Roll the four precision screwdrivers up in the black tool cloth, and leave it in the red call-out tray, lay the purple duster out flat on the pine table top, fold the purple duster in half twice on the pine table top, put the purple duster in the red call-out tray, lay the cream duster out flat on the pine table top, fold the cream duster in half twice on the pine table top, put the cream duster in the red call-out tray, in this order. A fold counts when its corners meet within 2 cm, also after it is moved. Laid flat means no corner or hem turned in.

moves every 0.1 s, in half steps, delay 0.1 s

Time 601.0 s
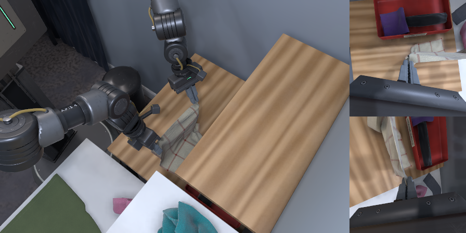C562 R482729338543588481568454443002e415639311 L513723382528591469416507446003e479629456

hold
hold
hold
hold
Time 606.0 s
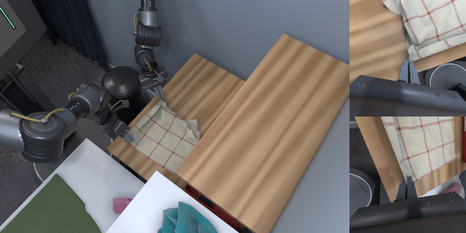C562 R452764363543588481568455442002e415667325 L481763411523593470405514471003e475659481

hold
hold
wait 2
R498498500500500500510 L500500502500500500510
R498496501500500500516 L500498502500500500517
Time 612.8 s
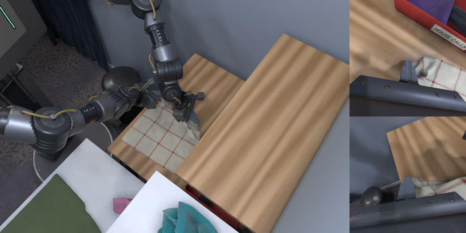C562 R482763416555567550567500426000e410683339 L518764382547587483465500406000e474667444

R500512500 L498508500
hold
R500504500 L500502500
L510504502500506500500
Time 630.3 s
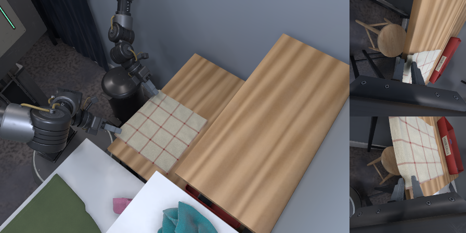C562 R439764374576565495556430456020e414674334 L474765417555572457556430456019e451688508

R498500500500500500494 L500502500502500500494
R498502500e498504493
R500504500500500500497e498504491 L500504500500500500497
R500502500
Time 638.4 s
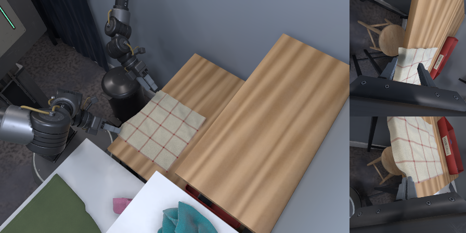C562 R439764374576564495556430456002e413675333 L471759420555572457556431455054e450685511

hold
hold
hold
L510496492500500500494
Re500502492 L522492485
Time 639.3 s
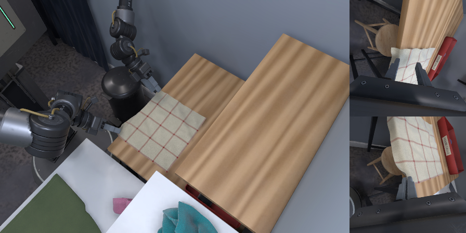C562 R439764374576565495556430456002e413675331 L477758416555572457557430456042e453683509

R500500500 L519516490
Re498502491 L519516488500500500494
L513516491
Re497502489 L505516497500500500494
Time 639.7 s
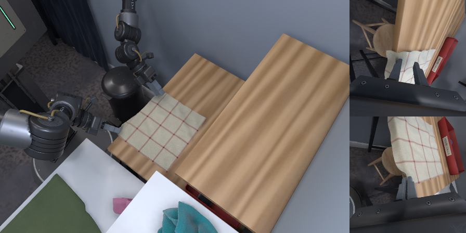C562 R439764374576565496557431455002e412675329 L481762414555572457557430456030e454685505

L498516500
Re499502489 L498518500500500500494
R505496497 L505518497
R508490492e501494480 L513514491501500502494
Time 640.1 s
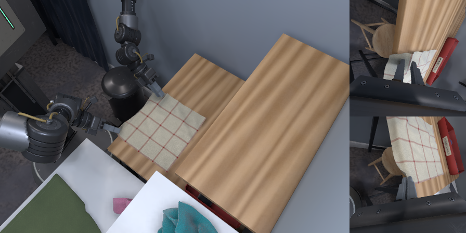C562 R439764374576565496557430456002e412676328 L481763414556571457556430456016e454686505

R513486491e503490480 L518514486
R512486493e502490484 L520510486500500500497
R510486494e503490488 L517508488
R508486494e503490488 L515504489500500500497
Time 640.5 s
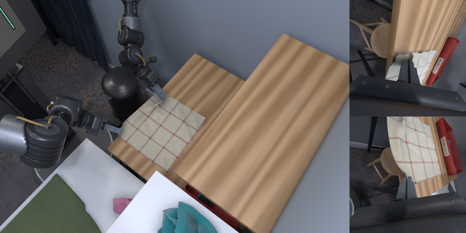C562 R441761372576565496557431456002e412674325 L484764411555571457557430456003e455686503

R507490496e504492493 L507506496
Re501496496 L500502502
L492502508
L489502510
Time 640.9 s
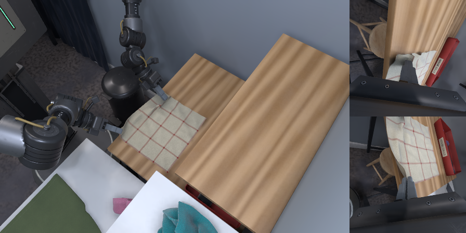C562 R442760372576565496557431456002e412673323 L485764411555571457557430456000e455686502

L489502510
L490502508
hold
L495502503
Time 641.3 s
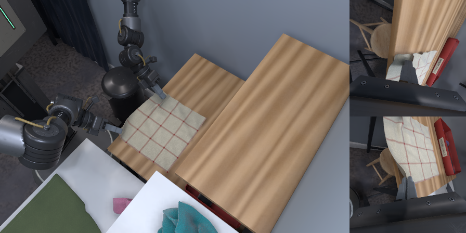C562 R442760372576565496557431456002e412673323 L484764412555571457557430456000e455686503

hold
hold
hold
L497488503501502502500
L494476507501502502514e510476511
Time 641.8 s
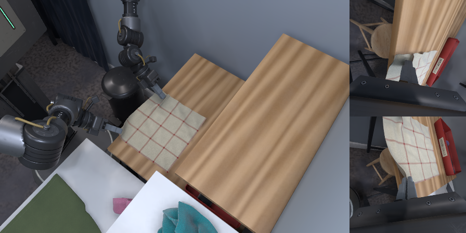C562 R442760372576565496557431456002e412673323 L483764412555571457557430456000e455686504

L484470513
L472476522502500500528
L465478524
L465482524500500500526
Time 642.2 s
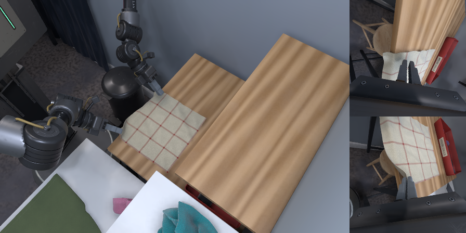C562 R442760372576565496557431456002e412673323 L480760415554572457557431455013e455683506

L470492519
L477504517500500500511
L483508512
L483510512
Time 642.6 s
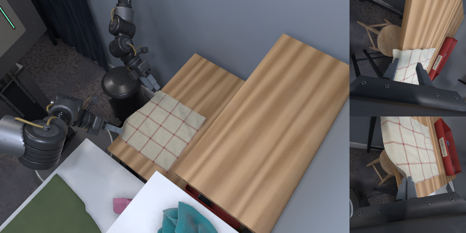C562 R442760372576565496557431456002e412673323 L474758419554573457557431455050e451683511

L490506508
hold
hold
hold
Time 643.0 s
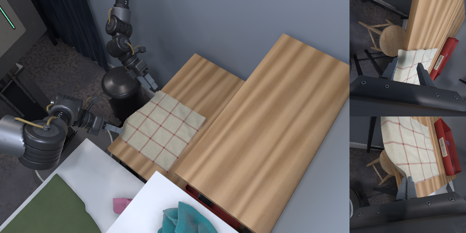C562 R442760372576565496557431456002e412673323 L472759421554573457557431455050e450684512

hold
hold
L499500498
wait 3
L520494485500500500494
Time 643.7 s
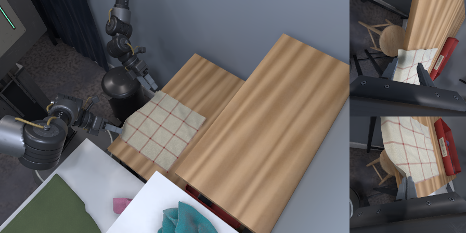C562 R442760372576565496557431456002e412673323 L472759420554573457557431455050e450684512

L543486470
L557482461
L555484462500500500500
L555484462498500500494e531484467
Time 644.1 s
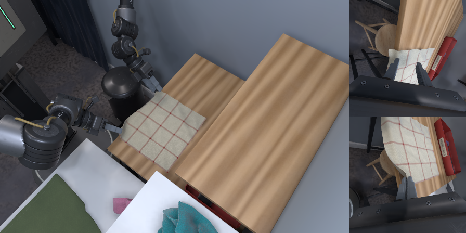C562 R442760372576565496557431456002e412673323 L479757416554572457557431455044e454682508

L553486462
L563494456500500500494
L571506448
L576512443500500500494
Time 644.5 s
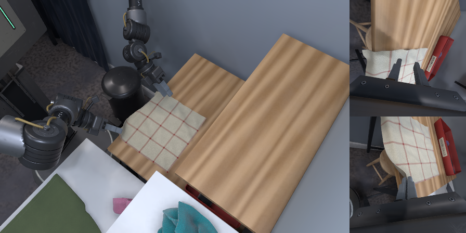C562 R442760372576565496557431456002e412673323 L492755406555572457556430456032e462680497

L576514443
L575514447500500500494e523504432
L576514445
L576512445500498498494
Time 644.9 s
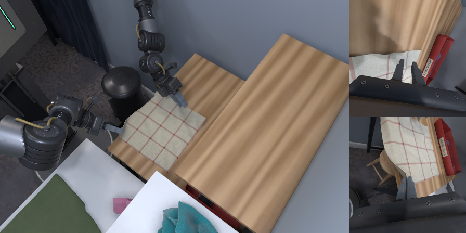C562 R442760372576565496557431456002e412673323 L506758396554572457557430456020e465682487

L571514448
L548516465500500500495
L520518485
L507520496500500500497
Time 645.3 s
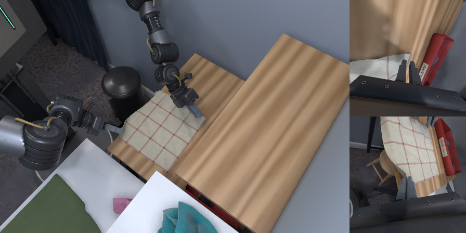C562 R442760372576565496557431456002e412673323 L521761386555572457557430456009e468684473

L505520497
L505512497500500500497
L506504493
L508502492
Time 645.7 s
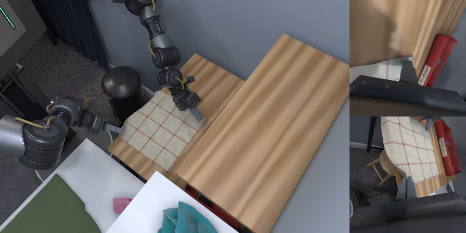C562 R442760372576565496557431456002e412673323 L522764385555572457557430456000e467685470

L508502492
L510500494
L510498494
L505484497
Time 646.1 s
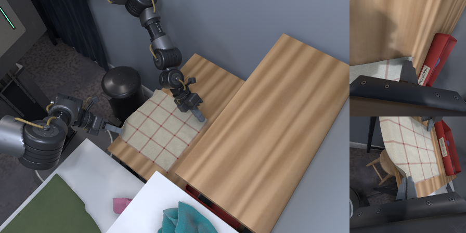C562 R442760372576565496557431456002e412673323 L524764384555572457557430456000e467685468

L495470503500500500510
L469470523500500500507
L442480541500500500506e497486561
L427488552
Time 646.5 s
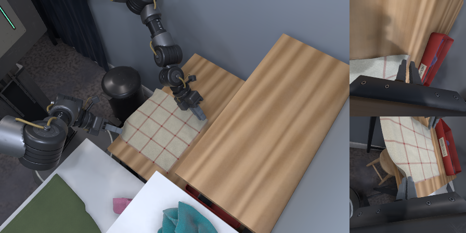C562 R442760372576565496557431456002e412673323 L520760386555572457557431456010e468683476

L427488552500500500504
L427490554
L427488552500500500503
L427488552
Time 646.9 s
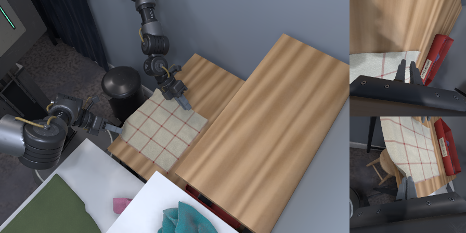C562 R442760372576565496557431456002e412673323 L507757396555572457557430456012e465682487

L427488552500500500505e481490557
L429490552e480490555
L430492550500500500510e476494554
L437500544e474500545
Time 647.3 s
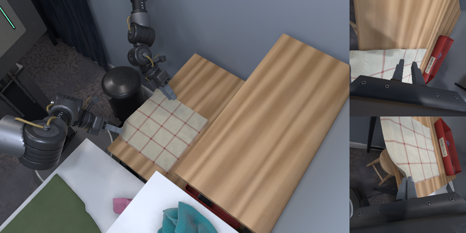C562 R442760372576565496557431456002e412673323 L490755408555572457557430456027e460680502

L448508536500500500510
L453514531
L455514532500500500510
L453514531
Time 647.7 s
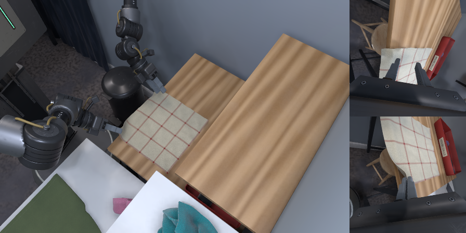C562 R442760372576565496557431456002e412673323 L479756415555572457557431456047e454682508

L457512530
L472508520
L488504507
hold
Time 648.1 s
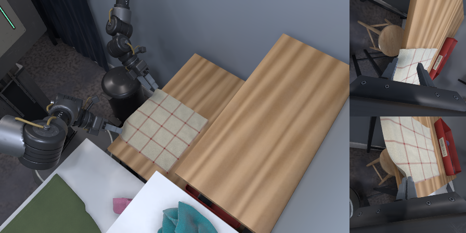C562 R442760372576565496557431456002e412673323 L472758420555572457557431456050e451684512

hold
hold
L506510500
L510520501
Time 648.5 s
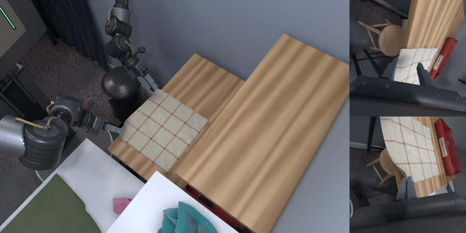C562 R442760372576565496557431456002e412673323 L472759420555572457557431456050e450684511

L512526501500502498500
L513526499500502498503
L514522493
L517518488
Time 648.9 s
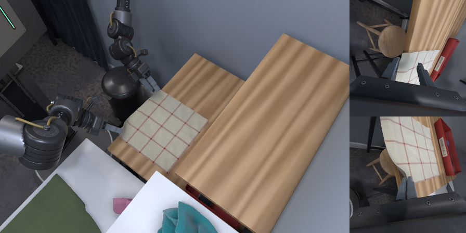C562 R442760372576565496557431456002e412673323 L474763420555572457556430455050e450686510

L518516486
L518516486
L511506490
L505494495
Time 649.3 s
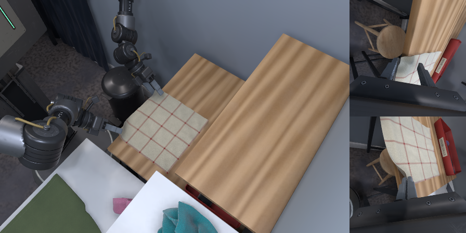C562 R442760372576565496557431456002e412673323 L478767417555572457556430455053e452688507

L500486498
L500486500500500500494
L498490501e506490500
L497494503
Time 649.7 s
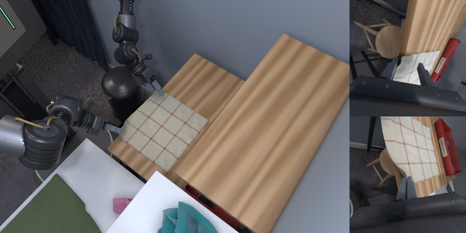C562 R442760372576565496557431456002e412673323 L479765417555572457556430455053e452687507

L497498503500500500494
L495498505
L495500505500500500494
L495500503
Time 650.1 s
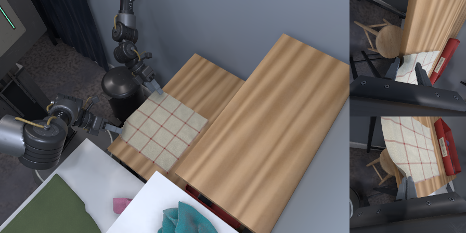C562 R442760372576565496557431456002e412673323 L478764418555572457556430455036e452685508

L495502503500500500494
L495502503
L493502504500500500494
L493504504
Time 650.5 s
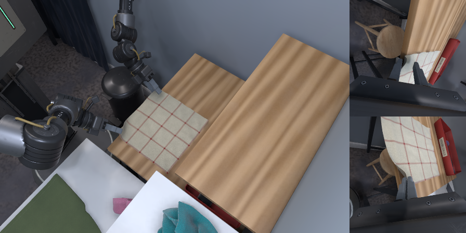C562 R442760372576565496557431456002e412673323 L477765418555572457556430455029e452686508

L495502503500500500494
hold
L500500500500500500494
hold
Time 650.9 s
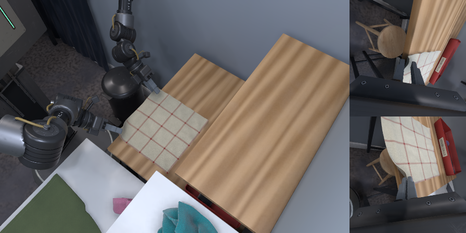C562 R442760372576565496557431456002e412673323 L476765419555572457556430455017e451686508

L500500500
hold
L500498500500500500497
L500500500500500500497
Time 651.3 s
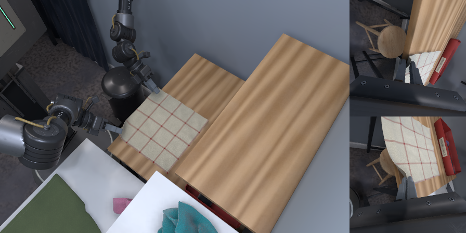C562 R442760372576565496557431456002e412673323 L476765419555572457556430455007e451686508

L500500500500500500497
hold
hold
hold
L498502500500500500497
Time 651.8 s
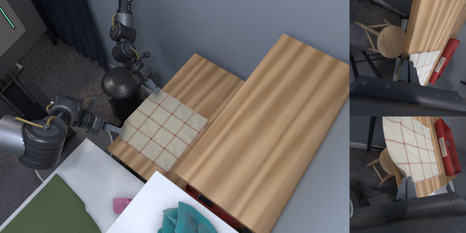C562 R442760372576565496557431456002e412673323 L476765419555571457556430456002e451686509

hold
hold
L498504501502500500504
hold
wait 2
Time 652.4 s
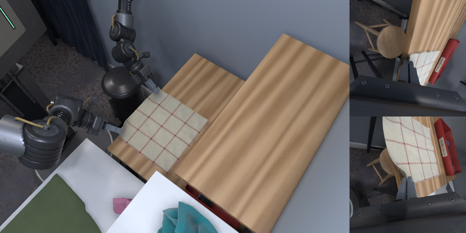C562 R442760372576565496557431456002e412673323 L476765419555571457556430456002e451686508

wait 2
R505492495502500500500 L508488494501500502500
R512484493 L516476485503500505500
R517478488 L523466481503500505500
R518476486501500502500 L524466479503500505500
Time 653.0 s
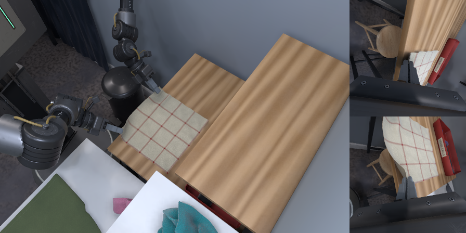C562 R444757371576565497557431455002e413669322 L479761417554573458557432455002e454683508

R521474483503500505500e505466470 L526464478503500505500
R525470482505500505500e500464459 L529464476504500507500
R528466478505500505500e500460459 L531462477504500507500
R531464477505498505500e495460455 L531462477506500508500
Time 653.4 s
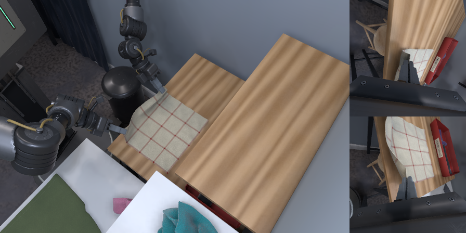C562 R449751367574568498559434453002e413662315 L485753412551576459560435454002e460677504

R531466477506498508500e489464452 L531466477507500506500
R531468477506500508500e490466456 L531466477507500506500
R531472477505500505500 L528472478506500508500
R531476477505500505500 L530476481506500508500
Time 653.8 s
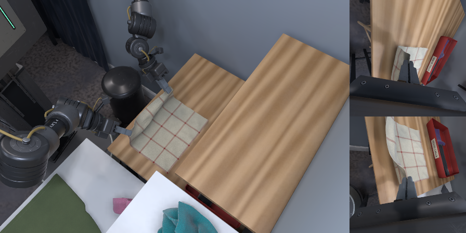C562 R455745363571571501562439451002e412657308 L490747408548579462562439451002e465673498

R528478478505500505500 L530480481506500508500
R528480478506500508500 L530480479505500505500
R528484478506500508500 L529484476505500505500
R531488477504500507500 L526490478506500508500
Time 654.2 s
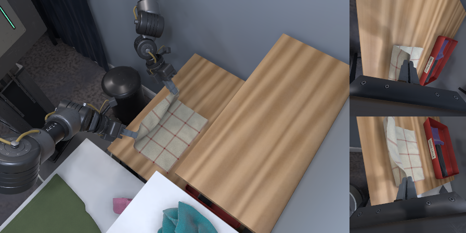C562 R461741357567574504565444449002e410649302 L497743403544583465565444449002e470668489

R530500479505500505500 L526498478506500508500
R528510478507500506500 L528508478506500508500e515492458
R529518476506500508500 L528516478506500508500e513496458
R529522476506500508500 L528520478506500508500e511498457
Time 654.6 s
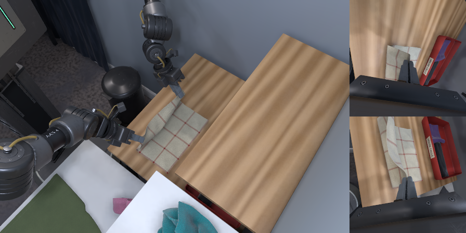C562 R468742353563577507568449447002e409648299 L503744399539587469568450447002e473667481

R528524478506500508500 L526522478506500508500
R528522480506500508500 L526522480506500508500
R526522480506500508500 L523524483505500505500
R523522481505500505500 L523522483503500505500
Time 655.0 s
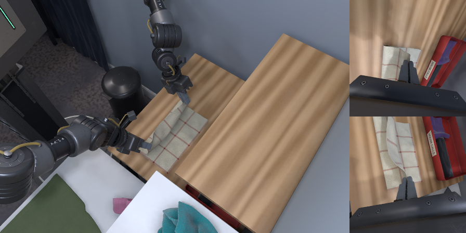C562 R473747349559580510570455445002e408651298 L508749395534590473571456445002e474668472

R521524483503500505500 L520522485503500505500
R520524485503500505500e496526501 L520522485505500505500
R520524485505500505500e491534496 L520524485505500503500
R520522485e492530498 L520522485503500503500
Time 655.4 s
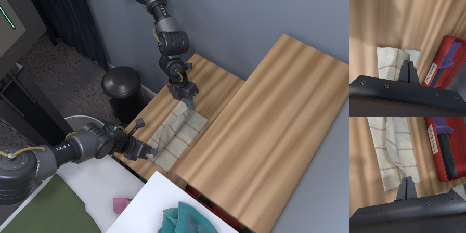C562 R477751346556582512572459444002e408654298 L512753392531592475572460444002e475669467

R520524485503500503500 L518522484503500505500
R518522486503500505500 L518520486503500505500
R511514490 L512514493503500503500
hold
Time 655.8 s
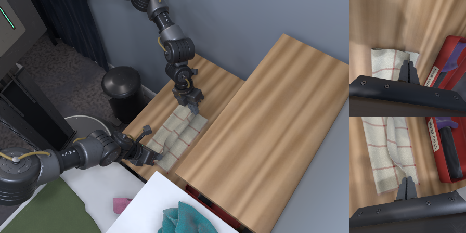C562 R481756342554583514573462443002e407660299 L516758389529593477573463443002e474670458

hold
hold
hold
hold
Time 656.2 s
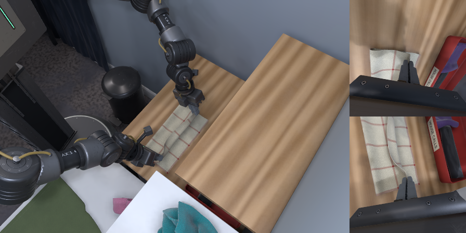C562 R481756343554583514573462443002e407660299 L516757389529593477573463443002e474670458

hold
hold
R506504493503500503500 L506502493501500502500
R512508486506500508500 L513504489503500503500
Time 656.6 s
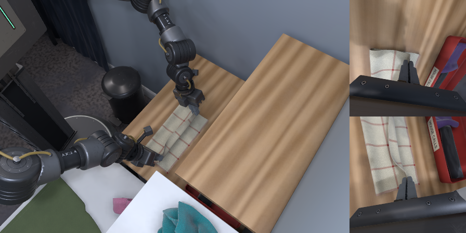C562 R482756342553583514573463443002e407660299 L517758388528593477573464442002e474670457

R515510483510500511500 L517506484505500503500
R512510485508500510500 L516508485505500505500
R509510488506500508500 L514508487
R509510490505500505500 L511508488501498502500
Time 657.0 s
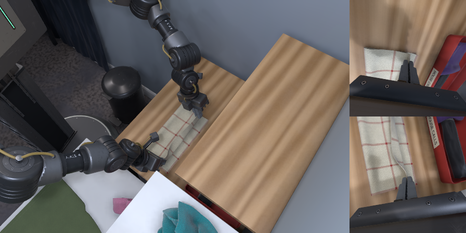C562 R485759339547586519575471441002e407662301 L520759385525595480574468441002e474670449

R509512490505500505500 L511510490501500502500
R509512490505500505500 L511512490503500503500
R509514490505500505500 L511514490
R508512492503500505500 L511514490
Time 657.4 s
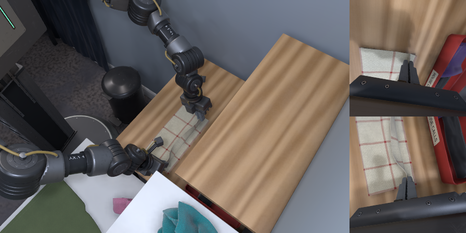C562 R486761337544587522576476440002e408664303 L522762383524595481575470441002e472671442

R505506495 L505508495502500500500
hold
hold
hold
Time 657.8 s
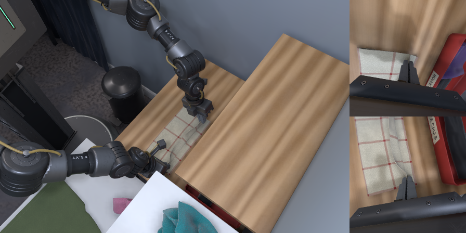C562 R487762336543587522577477440002e408665305 L523763383523596482575471441002e472671439

hold
hold
R500500500
R500500498 L501500502
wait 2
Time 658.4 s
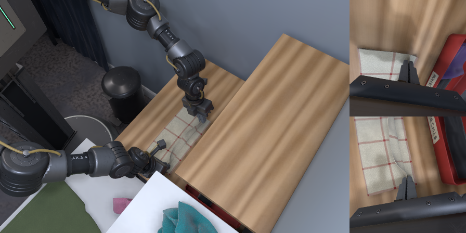C562 R487762336543587522577477440002e408665305 L523763383523596482575471441002e472671439

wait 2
R502500500502500500510 L500500498500500500510
R502500499502500500516 L502500499498500500516
R503500497500500502500 L503498497
R505500495 L503498497498500500500
